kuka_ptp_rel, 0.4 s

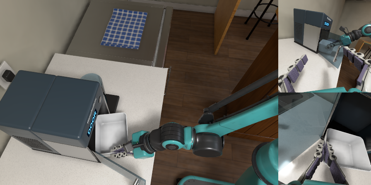R joints -4 27 156 9 43 161, 611 -113 86, 73 15 -67, 28 -96 9, 2. L joints 19 46 167 86 83 116, 551 88 147, 43 -90 -7, -80 -42 44, 116. Torso joints 206. Camera 475 65 855, 11 -50 -86, -98 -19 -2

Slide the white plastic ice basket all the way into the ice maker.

R: PTP_REL {A1 0.38, A2 2.82, A3 -1.72, A4 0.86, A5 -0.01, A6 -0.96}
R: GRIP(0.0)
